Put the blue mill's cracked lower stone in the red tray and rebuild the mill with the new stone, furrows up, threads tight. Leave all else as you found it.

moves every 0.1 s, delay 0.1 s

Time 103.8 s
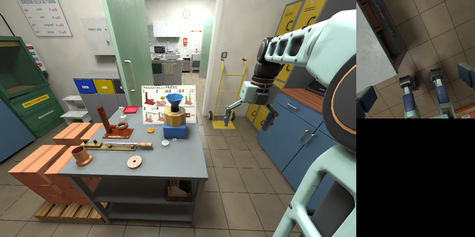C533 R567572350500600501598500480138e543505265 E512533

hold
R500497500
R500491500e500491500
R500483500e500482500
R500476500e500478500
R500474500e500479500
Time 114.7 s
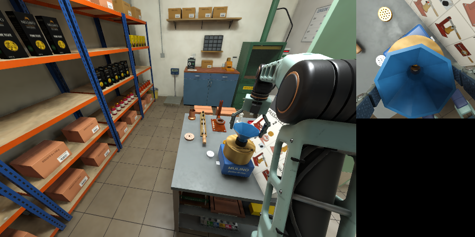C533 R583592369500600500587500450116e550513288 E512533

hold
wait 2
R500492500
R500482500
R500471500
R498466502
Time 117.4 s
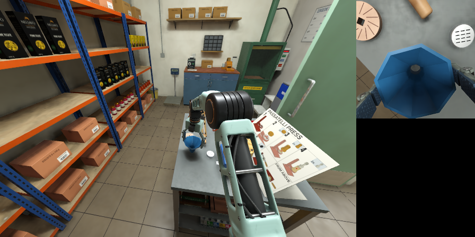C533 R522641394500600500587500450115e529534315 E512533

R500505499
R500501499
hold
hold
R500502500500500500522
hold
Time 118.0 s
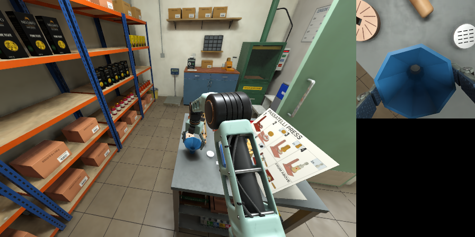C533 R522643394500600500587500450116e529535316 E512533

hold
hold
hold
hold
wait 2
R500489500500501500500
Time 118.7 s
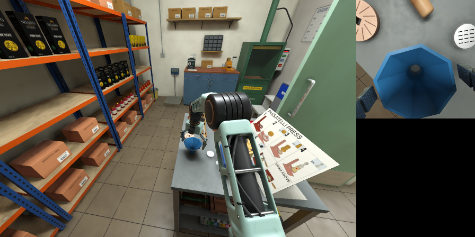C533 R522643394500600500587500450138e529535316 E512533

R501476500500505500500
R504463499500522500500
R508456497500539500460
R513454494500547500460
R519457492500547499460
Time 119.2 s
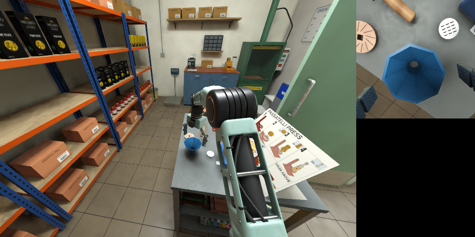C533 R524629393500600500567500426137e528530311 E512533

R526461490499548499460
R530465487499548500460
R535469485500548500471
R538472483500548499500
R538476483499547499500
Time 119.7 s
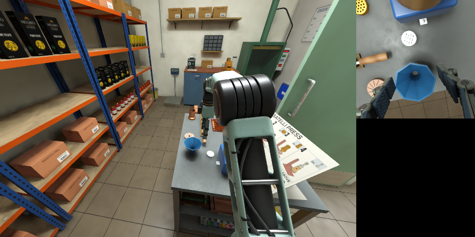C533 R538608387500600500483500402073e529522302 E512533

R540479483499547500500
R542483482500548500500
R544486481500548499500
R544489481500548499500
R544493481499547499500
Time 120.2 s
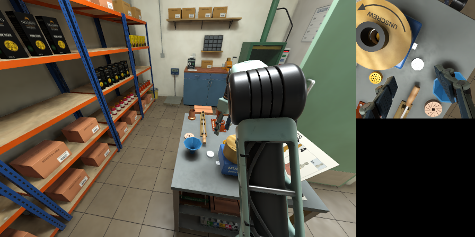C533 R560597378500600500412500452073e533517296 E512533

R543499481499546499500
R539503484500542499500
R528508488500532499500
R516510493500521500500
R506507498500511500500
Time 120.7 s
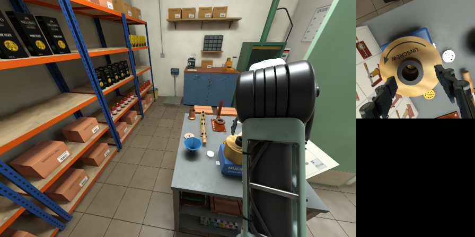C533 R581597369500600500404500529073e536517295 E512533

R502502499
hold
hold
R499508501
R499516501
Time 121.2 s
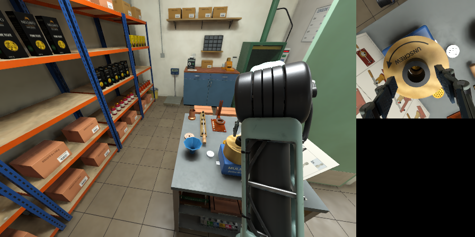C533 R583599368500600500408499538073e536517296 E512533

R499518501
R500515501
R500513500
R500510500
R500505500
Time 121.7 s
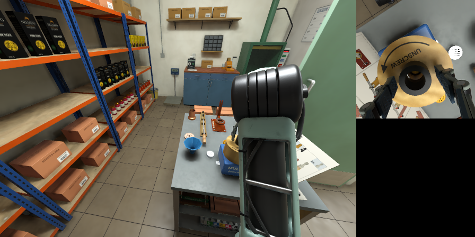C533 R583607369500600500407500538073e536518298 E512533

hold
hold
R500500500500500500460
R500500500500500500460
R500500500500500500460
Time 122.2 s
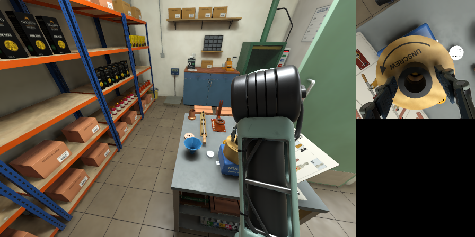C533 R583608369500600500407500538069e535519298 E512533

R500500500500500500460
R499500500500500500460
R499500500500500500490
R499500500500500500490
R499500500500500500490
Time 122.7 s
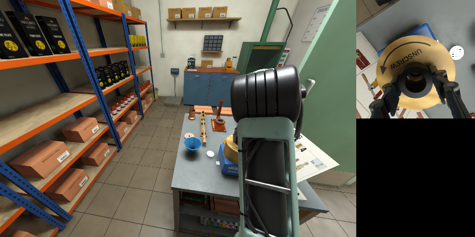C533 R583608369500600500407500538052e535519298 E512533

hold
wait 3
R499499500500478500500
R499499500500455500500
R499499500500446500500
R499499500500446501500
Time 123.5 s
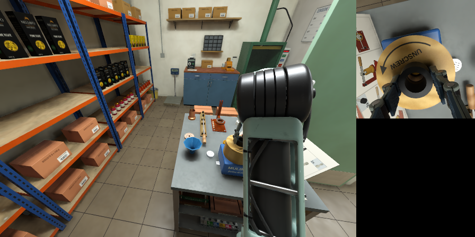C533 R583608369500600500400500497052e537518297 E512533

R499499500500446501500
R499499500499446501500
R499499500499447501500
R499499500499448501500
R499499500499448501500
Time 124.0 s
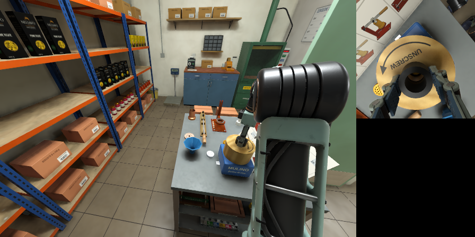C533 R583608369501600500450501414052e542516294 E512533

R499499500499447501500
R499499500499447501500
R499499500499447501500
R499499500498447501500
R499499500498447501500
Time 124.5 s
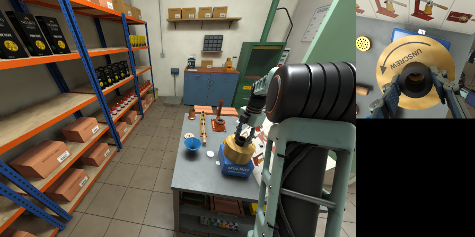C533 R583608369501600501546501411052e547515291 E512533

R499499500499447501500
R499499500499447500500
R499499500499448500500
R499499500499448500500
R499499500499447500500
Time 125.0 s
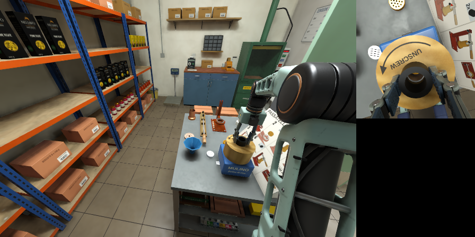C533 R583608369500600501600500491052e552515290 E512533

R499499500499447500500
R499499500499447500500
R499499500499448501500
R499499500499448501500
R499499500499448501500
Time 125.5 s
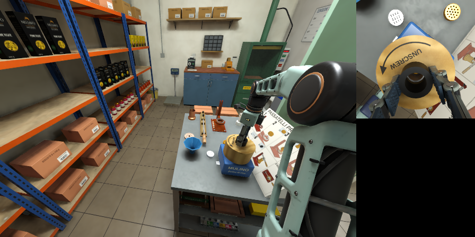C533 R583608369500600501561499579052e556515288 E512533

R499499500499448501500
R499499501499447501500
R499499501499447501500
R499499501499448501500
R499499501499448501500e506502500
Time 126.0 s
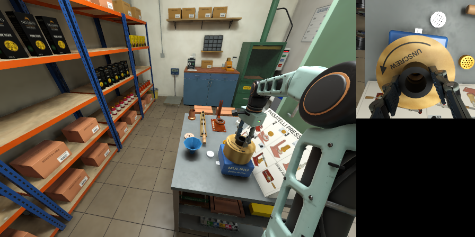C533 R583608369500600501466499594052e561515287 E512533

R499499501499451501500
R499499501499469500500
hold
R499499501500499500500
hold
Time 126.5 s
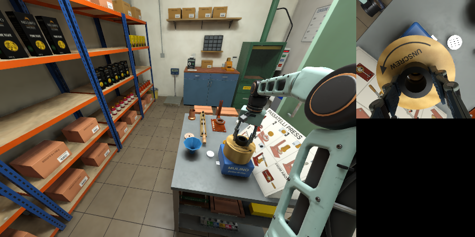C533 R583607369500600500420500560052e563515286 E512533

hold
R499499501500500500511
hold
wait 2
R501501499500505500500
R500501500500524500500
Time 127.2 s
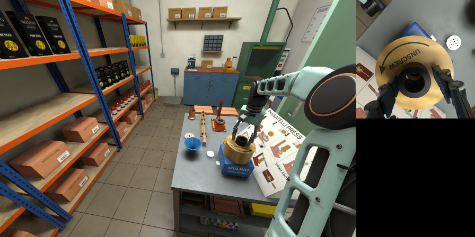C533 R583607369500600500420500560064e563515286 E512533

R500500500500543500500
R500500500500552500500
R500500500499555499500
R500500500499556499500
R500500500500555500500
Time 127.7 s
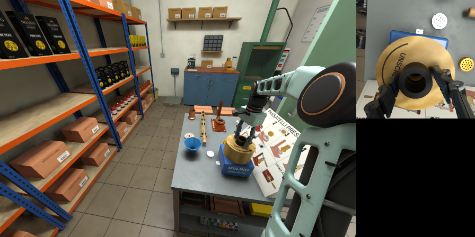C533 R583607369500600500482500598064e560515288 E512533

R500500500500555500500
R500500500500555499500
R500500500500555499500
R500500500500554500500
R500500500500554500500
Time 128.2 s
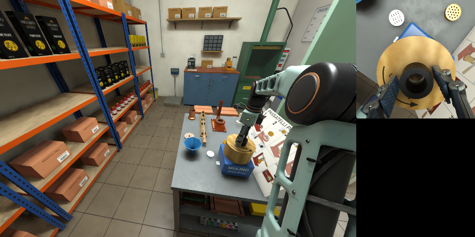C533 R583607369500600500575500566064e555515289 E512533

R501500500500555499500
R500500500500555499500
R500500500500555500500
R500500500500554500500
R500500500500555500500
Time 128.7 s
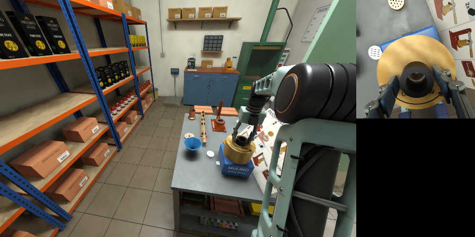C533 R583607369500600500595500470064e551515290 E512533

R500500500500555500500
R500500500500555499500
R500500500500554499500
R500500500500554500500
R501500499500555500500
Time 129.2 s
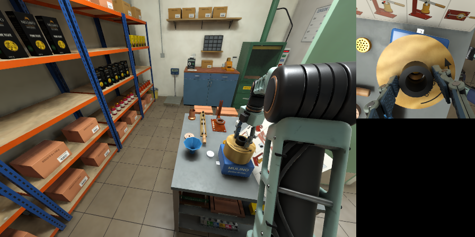C533 R583607369500600500524500403064e547515292 E512533

R500500500500555500500
R499501500500555499500
R500501500500555499500
R500500499500555500500
R500499499500555500500
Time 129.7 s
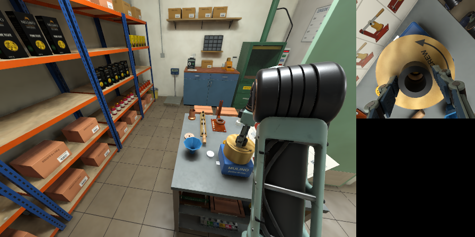C533 R583607369500600500429500430064e542516295 E512533

R500500500500554499500
R500500501500551499500
R500500500500532500500
R500500500500511500500
hold
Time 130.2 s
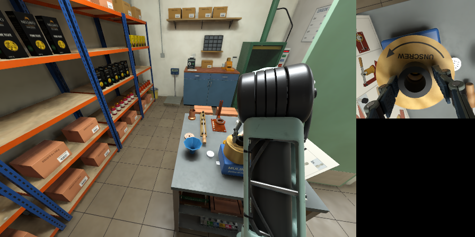C533 R583607369500600500401500511064e537518297 E512533

R500500500500500500460
R500500500500500500460
R500500500500499500460
R500500500500499500460
R500500500500500500490
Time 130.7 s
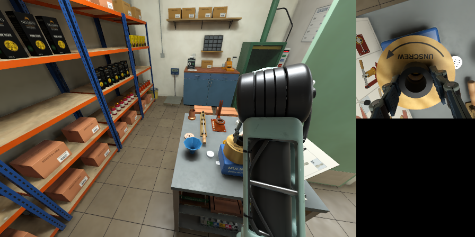C533 R583607369500600500401500513053e537518297 E512533

R500500500500500500490
R500500500500497500490
R500500500500479500500
R500499500500460500500
R500499500500452501500
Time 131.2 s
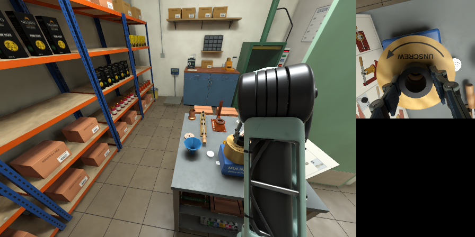C533 R583607369500600500400500499052e538517297 E512533

R499499500500452501500
R499498500499451501500
R499498500499451501500
R499498500499450501500
R499498500499450502500
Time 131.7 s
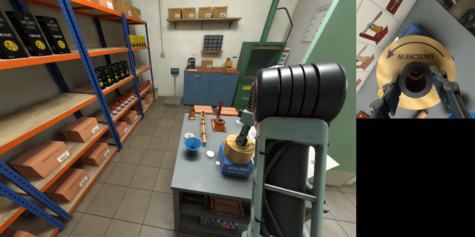C533 R583607369501600500440501420052e542516294 E512533

R499497500499452502500
R499497500499451502500
R499497500499451501500
R499496500499451501500
R499496500499451501500
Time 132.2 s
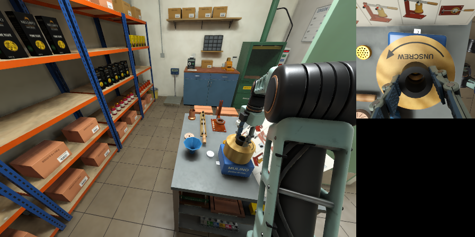C533 R583607369501600501529501404052e547515291 E512533

R499496500499454501500
R499496500499472500500
R499496500499491500500
hold
hold
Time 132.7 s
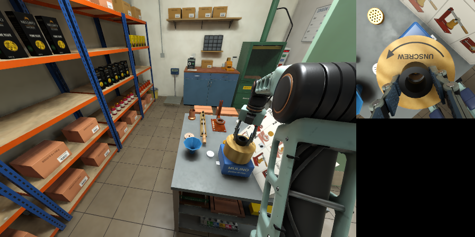C533 R583607369500600501580500440052e550515290 E512533

R499496500499478500500
R499496500500456500500
R499496500500448500500
R499496499500449500500
R499496499500449500500
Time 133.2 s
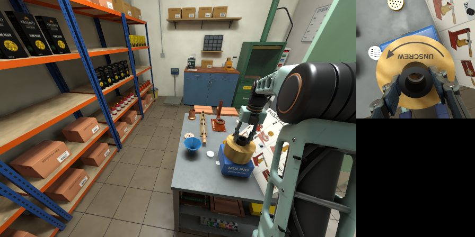C533 R583607369500600500599500488052e552515289 E512533

R499496499500448501500
R500496500500448501500
R500496500500448501500
R500496500500449501500
R500496500499449501500
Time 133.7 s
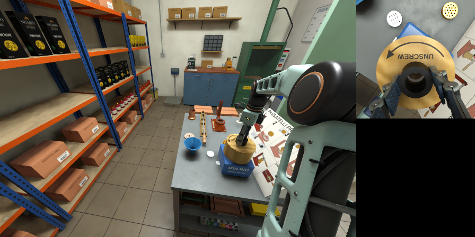C533 R583607369500600501565499576052e556514288 E512533

R500496500499448501500
R500496500499452501500
R500496500499470501500
hold
hold
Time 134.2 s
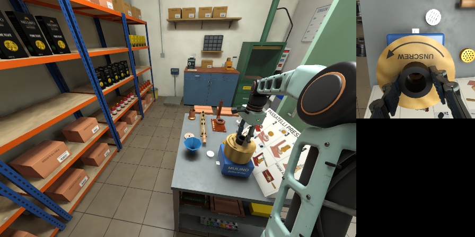C533 R583606369500600500485500599052e560515287 E512533

hold
R499497499500500500511
hold
hold
R500501500500500500500
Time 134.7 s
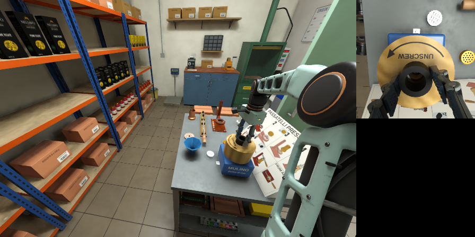C533 R583605369500600500484500599061e560515287 E512533

R501501500500504500500
R500501499500523500500
R500501500500543500500
R500501500500553499500
R500500500500555499500
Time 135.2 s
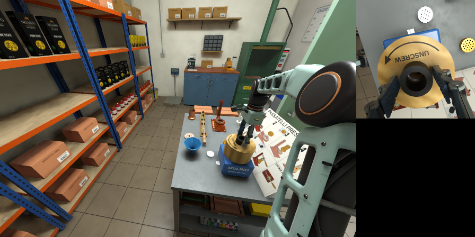C533 R583606369500600500518500598064e559515287 E512533

R500500500500555500500
R500501500500554500500
R500501500499554500500
R500500500500555500500
R500500500500555499500
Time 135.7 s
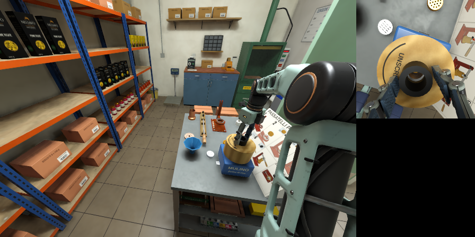C533 R583606369500600500593500536064e554515289 E512533

R500500499500555499500
R500501500500555500500
R500500500500555500500
R500500500500555500500
R500500500500555499500e488501505
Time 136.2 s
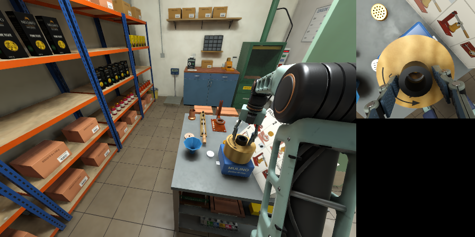C533 R583606369500600500579500439064e550515290 E512533

R500501500500554499500
R499500500500554500500
R500500500500555500500
R501500500500555499500
R500501500500555499500
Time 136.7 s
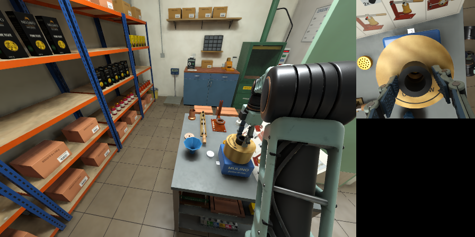C533 R583606369500600500488500401064e545515293 E512533

R500501500500555500500
R500500500500554500500
R500500500500554499500
R500500500500555499500
R500501500500555499500
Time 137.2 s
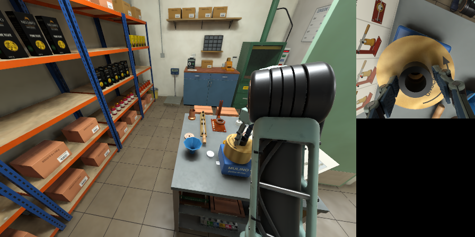C533 R583606369500600500409500459064e540517295 E512533

R500501500500554500500
R500500500500553500500
R501501499499542500500e478512515
R500501499499529500500e462523526
R499501500500523499500e455535533
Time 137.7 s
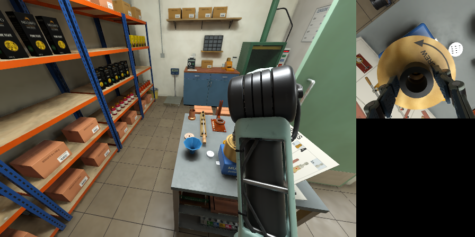C532 R583607369499600500414499551064e533520300 E512533

R501500500500522499500e455547538
R502499500500520499500e463557541
R501498502500511499500e479541527
hold
hold
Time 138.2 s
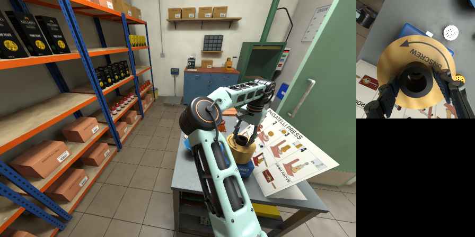C533 R583607369500600500437500577064e512542317 E512533

R501501499500500500460
R500501500500500500460
R500500499500500500460
R501500499500500500460
R501500499500501500490
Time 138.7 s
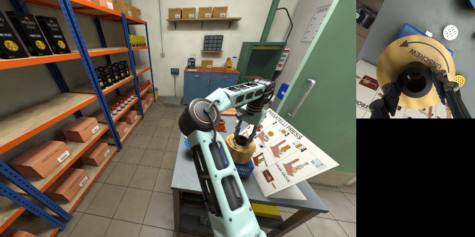C533 R583607369500600500437500578053e512543317 E512533

R501500500500501500490
R501500500500496500490
R501499500500478501500
R501499500500458501500e505489493
R500498500500449501500
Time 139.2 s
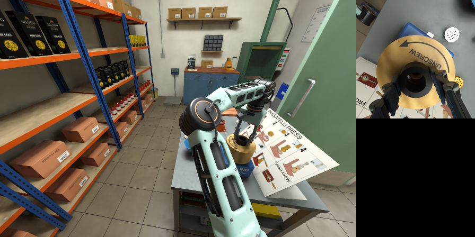C533 R583607369500600500427500569052e513541317 E512533

R500498500500447500500
R500498500500448501500
R500497499500448501500e510486491
R500497499499448501500
R500497500499449500500
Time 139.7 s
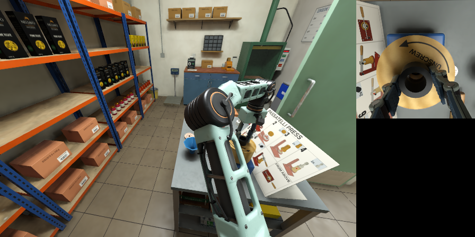C533 R583606369500600500403500477052e517533311 E512533

R500496500500449501500
R500496499500448501500
R500495499500448501500e510488490
R500496499500452500500
R500497500500470500500
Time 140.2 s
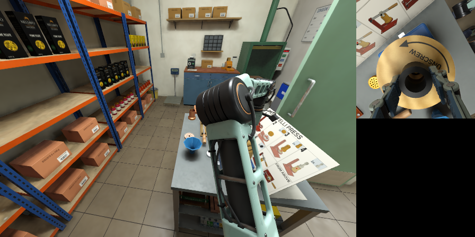C533 R583606369500600500465500406052e523526306 E512533

R500497500500490500500
hold
hold
R499497500500478500500
R499497500500456501500
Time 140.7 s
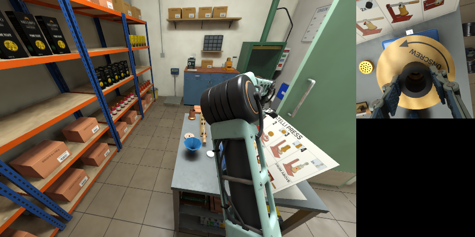C533 R583606369500600500491500400052e525525304 E512533

R500497499500449501500
R501497499500449501500e511493492
R500497500500448501500
R499497500500448500500
R500497500500448500500
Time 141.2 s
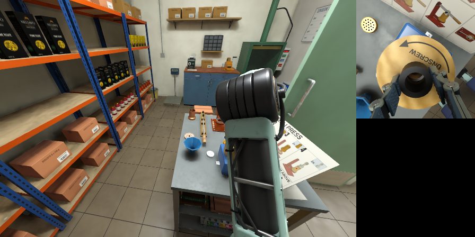C533 R583606369500600500574500433052e531520300 E512533

R500497499500448501500e510495494
R500497500500449501500
R499497500500449501500
R500497500500448500500
R500497500500452500500
